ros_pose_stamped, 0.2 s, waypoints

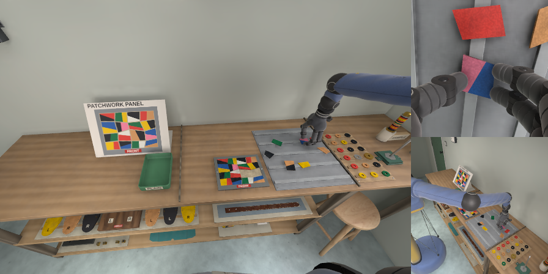R 771 -665 31, 1 1 -100, -100 -7 -1, 27, tips 0 -26 176, 15 24 178, -15 24 178. Base. Head -5 45. Camera 138 -16 735, 71 -5 -71, -8 -100 -1
pose: {position: {x: 0.7708, y: -0.6646, z: 0.0307}, orientation: {x: -0.731, y: 0.682, z: 0.000, w: 0.005}}
gripper: {position: 0.0274}
thumb: {thumb_x: 0.0000, thumb_y: -0.0256, thumb_z: 0.1764}
index: {index_x: 0.0152, index_y: 0.0243, index_z: 0.1781}
middle: {middle_x: -0.0152, middle_y: 0.0243, middle_z: 0.1780}
base: {forward: 0.0000, left: 0.0000, turn_left: 0.000}
head: {pan: -0.080, tilt: 0.781}

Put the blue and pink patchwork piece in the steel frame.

pose: {position: {x: 0.7707, y: -0.6647, z: 0.0301}, orientation: {x: -0.731, y: 0.682, z: 0.000, w: 0.004}}
gripper: {position: 0.0178}
thumb: {thumb_x: 0.0000, thumb_y: -0.0204, thumb_z: 0.1764}
index: {index_x: 0.0152, index_y: 0.0193, index_z: 0.1781}
middle: {middle_x: -0.0152, middle_y: 0.0193, middle_z: 0.1780}
base: {forward: 0.0000, left: -0.0001, turn_left: -0.001}
